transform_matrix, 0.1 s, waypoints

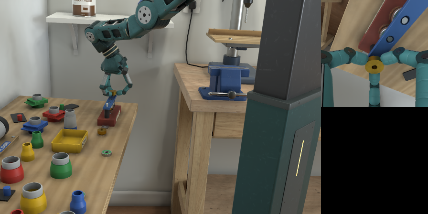R 549 26 71, 4 2 -100, 72 70 4, 24, tips 0 -20 135, 17 10 136, -18 11 136. Base. Camera -501 880 501, 65 -69 -33, -72 -70 6
matrix: -0.697 0.716 0.042 0.549 0.717 0.697 0.017 0.026 -0.017 0.042 -0.999 0.071; gripper: 0.024; thumb: 0.000 -0.020 0.135; index: 0.017 0.010 0.136; middle: -0.018 0.011 0.136
base: 0.000 0.000 0.000

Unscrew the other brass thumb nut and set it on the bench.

matrix: -0.964 0.263 0.030 0.550 0.263 0.965 0.010 0.027 -0.026 0.018 -1.000 0.070; gripper: 0.009; thumb: 0.000 -0.017 0.133; index: 0.009 0.005 0.131; middle: -0.010 0.005 0.130
